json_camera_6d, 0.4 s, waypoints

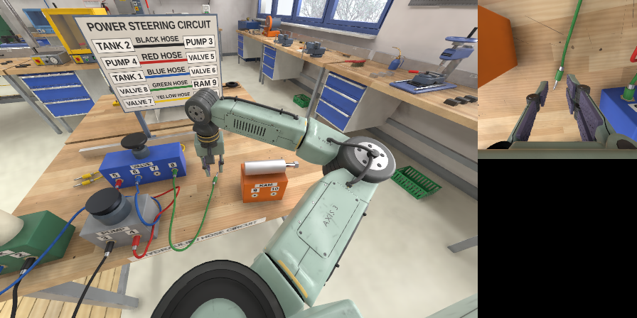R -89 34 575, -1 67 74, -99 9 -9, 33. Base. Head -16 44. Camera 500, 0 -72 -69
{"arm": {"position": [-0.089, 0.034, 0.575], "rotation": [0.130, 0.739, -0.661, -0.992, 0.093, -0.091], "gripper": 0.033}, "base": [0.000, 0.000, 0.000], "head": [-0.281, 0.768]}

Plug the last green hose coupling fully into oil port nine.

{"arm": {"position": [-0.089, 0.034, 0.576], "rotation": [0.130, 0.739, -0.661, -0.992, 0.093, -0.090], "gripper": 0.033}, "base": [0.004, 0.075, -0.116], "head": [-0.280, 0.768]}
